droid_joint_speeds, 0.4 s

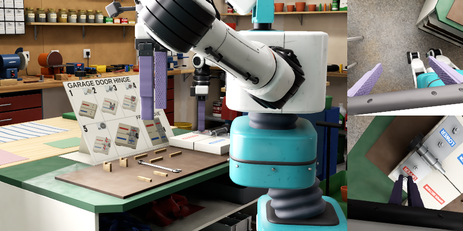R joints 59 97 -70 65 98 -82 143, 283 -726 63, 0 0 -100, -9 100 0, 12. L joints 127 58 -87 128 128 -104 75, 280 220 283, 0 0 -100, 0 -100 0, 128. Torso joints 383. Base. Camera 85 1201 437, 16 -97 -17, -99 -16 0

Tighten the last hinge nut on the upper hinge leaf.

[-0.04, -0.01, 0.03, 0.00, -0.01, -0.01, 0.82, 0.79, 0.00, 0.00, 0.00, 0.00, 0.00, 0.00, 0.00, 0.00, 0.000, 0.000, 0.000, 0.000]
